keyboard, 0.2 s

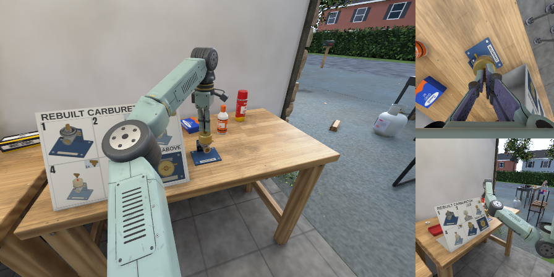R -10 301 582, 0 100 0, -24 0 -97, 3. Base. Head -21 31. Camera 451, 0 52 85, 100 0 0

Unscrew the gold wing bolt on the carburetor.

> q24 x3
